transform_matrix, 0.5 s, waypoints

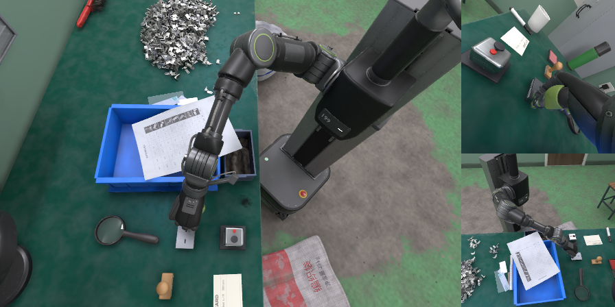R 637 -88 807, 6 -7 -100, 84 54 1, 0, tips 16 42 114, 19 64 112, 6 50 66, -12 46 59, -25 44 54. Camera 661 17 1501, -33 -24 -91, -72 69 8
matrix: -0.533 0.844 0.061 0.637 0.841 0.536 -0.069 -0.088 -0.091 0.014 -0.996 0.807; gripper: 0.000; thumb: 0.016 0.042 0.114; index: 0.019 0.064 0.112; middle: 0.006 0.050 0.066; ring: -0.012 0.046 0.059; little: -0.025 0.044 0.054

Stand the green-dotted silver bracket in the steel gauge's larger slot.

matrix: -0.533 0.844 0.061 0.636 0.841 0.536 -0.070 -0.087 -0.091 0.014 -0.996 0.801; thumb: 0.017 0.047 0.113; index: 0.020 0.060 0.111; little: -0.025 0.045 0.054
